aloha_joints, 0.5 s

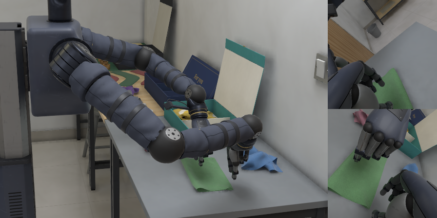R joints 49 38 -52 74 89 -69 -61, 569 -186 864, 0 1 -100, 16 99 1, 20, tips 15 23 124, 15 72 126, 6 44 74, -10 40 66, -22 39 60. L joints 72 15 -96 82 91 -43 -29, 482 -96 877, 0 -1 -100, 0 100 -1, 20, tips 15 -22 124, 15 -71 125, 6 -43 75, -10 -40 66, -21 -39 59. Torso joints 742. Base. Camera -38 -1567 1556, 25 92 -31, 97 -25 2
[1.262, 0.254, -1.675, 1.439, 1.594, -0.753, -0.499, 0.21, 0.015, -0.022, 0.124, 0.015, -0.071, 0.125, 0.006, -0.043, 0.075, -0.010, -0.040, 0.066, -0.021, -0.039, 0.059, 0.847, 0.658, -0.915, 1.299, 1.557, -1.202, -1.059, 0.21, 0.015, 0.023, 0.124, 0.015, 0.072, 0.126, 0.006, 0.044, 0.074, -0.010, 0.040, 0.066, -0.022, 0.039, 0.060, 0.742, 0.000, 0.000, 0.000]

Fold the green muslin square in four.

[1.192, 0.099, -1.667, 1.302, 1.595, -0.751, -0.586, 0.21, 0.015, -0.022, 0.124, 0.015, -0.072, 0.126, 0.006, -0.043, 0.075, -0.010, -0.040, 0.067, -0.021, -0.039, 0.059, 0.839, 0.609, -0.933, 1.279, 1.552, -1.208, -1.109, 0.21, 0.015, 0.022, 0.124, 0.015, 0.072, 0.125, 0.007, 0.044, 0.075, -0.010, 0.040, 0.067, -0.021, 0.039, 0.060, 0.742, 0.000, 0.000, 0.000]
